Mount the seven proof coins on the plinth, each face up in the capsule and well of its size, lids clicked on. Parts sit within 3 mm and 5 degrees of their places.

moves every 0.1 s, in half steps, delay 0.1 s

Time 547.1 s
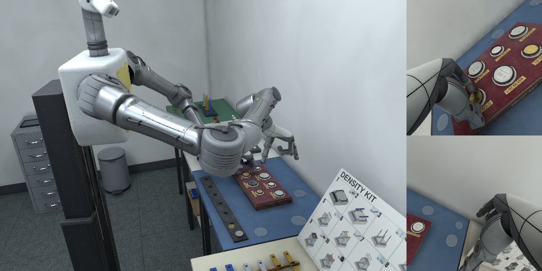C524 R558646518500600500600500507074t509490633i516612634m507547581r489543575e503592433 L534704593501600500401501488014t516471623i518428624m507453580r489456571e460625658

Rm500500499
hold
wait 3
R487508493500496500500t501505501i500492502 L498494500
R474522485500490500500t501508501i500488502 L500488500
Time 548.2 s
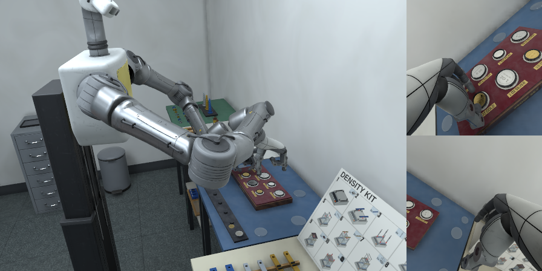C524 R549657513501600501598499522051t511503634i516594635m507547580r489543571e497595425 L535699593501600500401501488014t516471623i518428624m507453580r489456571e461622660

R432578462504472501500t502510493i500491490 L498388520500502500500e511432539
R434580463504472501500t502510490i500491492 L496388532e508420544
R436582463502474500500t502510492i501490496 L497394548500502502500
R440582466502476498500t502510495i501491499 L496400562500502502500
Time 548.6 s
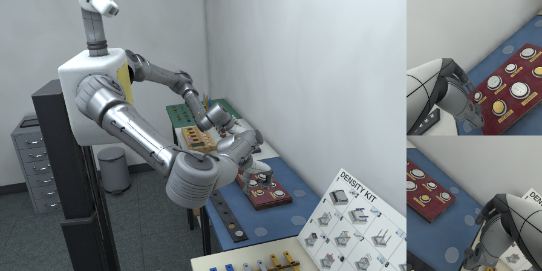C524 R535673505501600503591498540032t514517625i516582624m507547580r489543571e485600414 L534677597502600500401502489014t516471623i518428624m507453580r489456571e461610668

R441584468502478500500t501508498i500496500 L496412581500504502500
R445586469502480500500i500497500 L494424591
R452580472502482500500t500504500 L495432599500504500500e450408549
R460572476502486498500t499495502i501496499 L494436601
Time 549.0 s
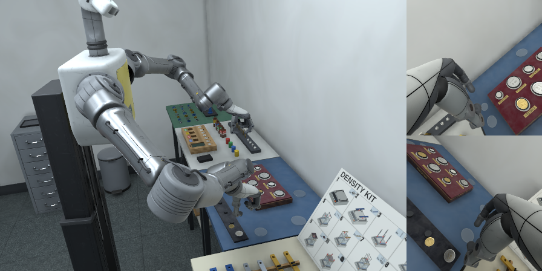C524 R524691498500600504584498554020t516525622i517575624m507547580r489543571e476604408 L534660614501600500400501491014t516471623i518428624m507453580r489456571e454593679

R471552484502490498500t500507498i502487496m500500497r500500498 L496438601500504502500
R482534490t500502499i500500501m500500501r501500500 L494442601500504502500
R491518496500498500500t501509498i500497499m500500499r500500499 L495446599
R495510497t500499501i499507502m500500502r500500501 L494454591500502500500
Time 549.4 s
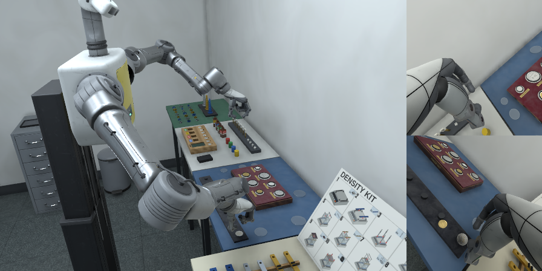C524 R519701495501600505581496559013t516529621i518569623m507547579r490543570e472608406 L533648635500600500400500494014t516471623i518428624m507453580r489456571e441575687

L497464569500502500500
L497476544
R498500500 L498488520
hold
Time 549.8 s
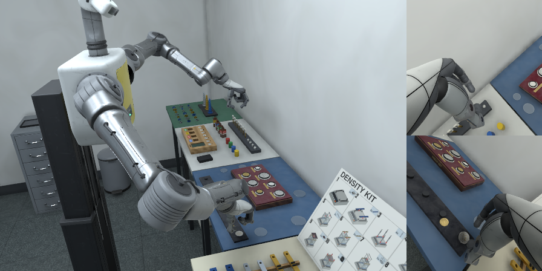C524 R519702495501600505580497559016t516528622i518574624m507547580r489543571e471609406 L532642648500600499400500495014t516471623i518428624m507453580r489456571e433564690

hold
hold
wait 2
R496496497 L496498497
hold
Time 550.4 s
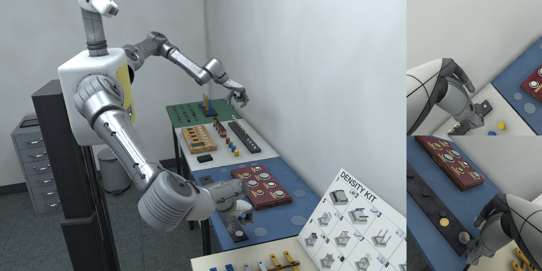C524 R519702495501600505580497559016t516528622i518574624m507547580r489543571e471609406 L532642648500600500400500495014t516471623i518428624m507453580r489456571e433564690

hold
hold
R497514504
R496528507
R496532507
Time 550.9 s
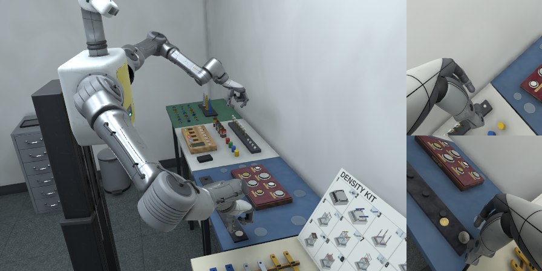C524 R519702495501600505581497559016t516528622i518574624m507547580r489543571e471609407 L532641648500600500400500495014t516471623i518428624m507453580r489456571e433564690

R497526505
R498520502
R498514500
R498508500
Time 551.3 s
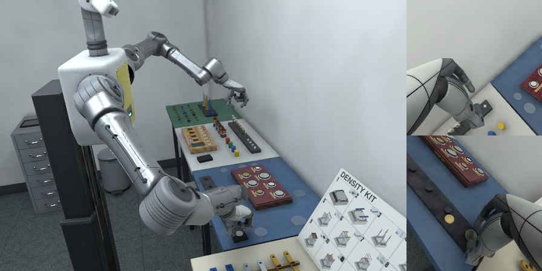C524 R518708497500600505580497559016t516528622i518574624m507547580r489543571e471614409 L532642648500600500400500495014t516471623i518428624m507453580r489456571e433564690

R498504500
hold
hold
hold
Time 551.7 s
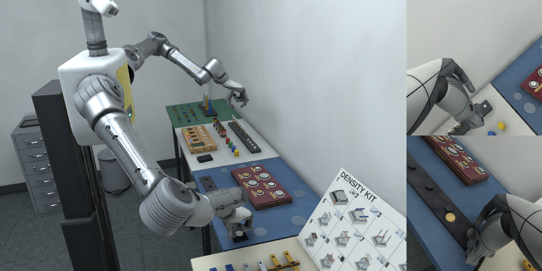C524 R518710497500600505581497559016t516528622i518574624m507547580r489543571e471615409 L532642648500600500400500495014t516471623i518428624m507453580r489456571e433564690

Rt501504500i500497500
Rt501506500i500495500
hold
Rt501505500i501495500
Rt501505500i501495500
Rt500501500i500499500
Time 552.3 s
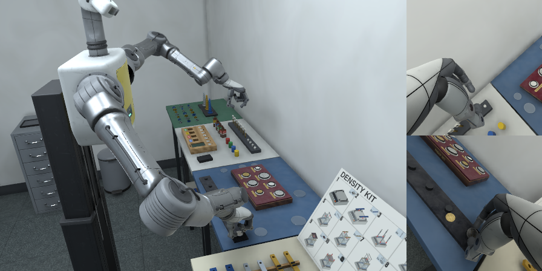C524 R518710497501600505581497559009t517533623i518569624m507547580r489543571e471615409 L532642648500600500400500495014t516471623i518428624m507453580r489456571e433564690

Rt501506498i501494498m500500499r500500499
Rt501511496i502490495m500500496r500500497
Rt501514494i502486493
Rt501514495m500500496r500500497
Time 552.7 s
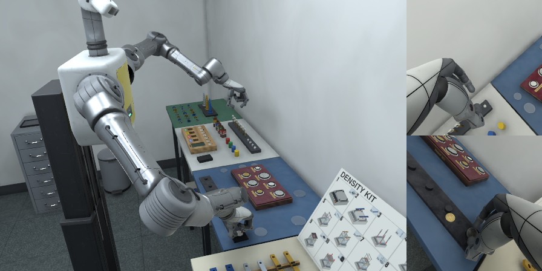C524 R518710497501600505581497559008t517534623i518569624m507547579r489543570e471614409 L532642648500600500400500495014t516471623i518428624m507453580r489456571e433564690

Rt501515494i502485493m500500497r500500497
Rt502515495m500500497r500500497
Rt502515495m500500497r500500497
Rt502515495m500500497r500501497
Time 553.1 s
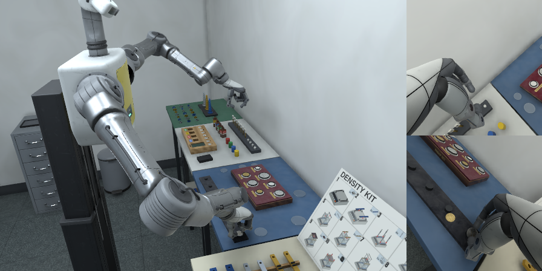C524 R518710497501600505581497559008t517534623i518569624m507547574r489543566e471614409 L532642648500600500400500495014t516471623i518428624m507453580r489456571e433564690

Rt502515494m500500497r500501497
Rt502515494m500500497r500501497
Rt502515494m500501497r500501498
R498498500t502515495r500501498
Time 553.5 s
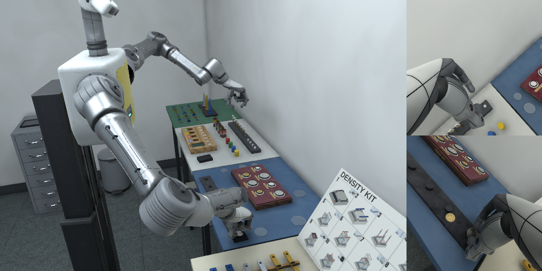C524 R518710497501600505581497559008t517534623i518569624m507547570r489545562e471614409 L532642648500600500400500495014t516471623i518428624m507453580r489456571e433564690

R498496500t502515495m500501498r500502499
R498494500t502515495m500501499
R498492498t502515494
R498490498t502515494
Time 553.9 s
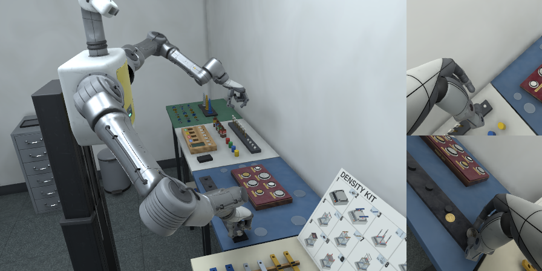C524 R518709497501600505581497559009t517534623i518569624m507548568r489546560e471614409 L532642648500600500400500495014t516471623i518428624m507453580r489456571e433564690

R498488498t502515494
R498484500t502515494
R498478500t502515495
R501472506t502515495
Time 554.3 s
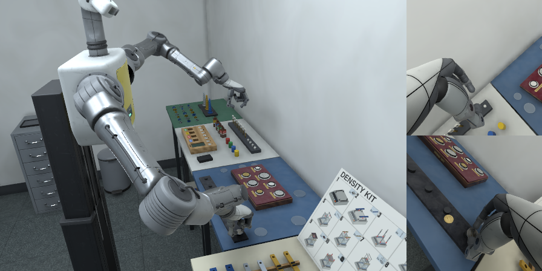C524 R518707496501600505580497559009t517534623i518569624m507549568r489547560e471613408 L532641648500600500400500495014t516471623i518428624m507453580r489456571e433564690

R507464516t502515495
R520460533t502515494
R532462553498502500500t502515494
R543468574t502515494 L498500500
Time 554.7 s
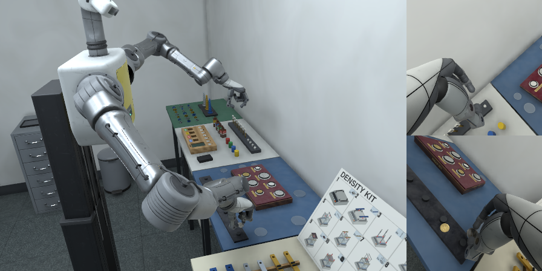C524 R521701500501600505581497559009t517534623i518569624m507549568r489547560e474610409 L532641648500600500400500495014t516471623i518428624m507453580r489456571e433564690

R550476585498504500500t502515494
R555484592498504500500t502515495
R557490595498504500500t502515495
R555492594498504500500t502515495
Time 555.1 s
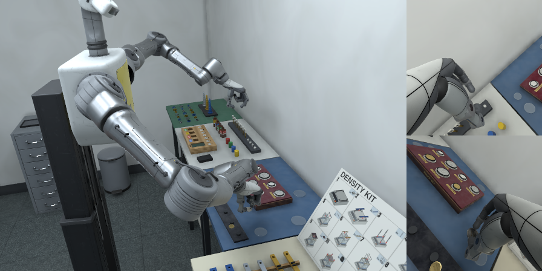C524 R531696516500600503582498557009t517534623i518569624m507549568r489547560e485614422 L532642648500600500400500495014t516471623i518428624m507453580r489456571e433564690

R555496592500504500500t502515494
R555500592500504498500t502515494
R555504592498504498500t502515494e537520603
R555506592498506498500t502515495
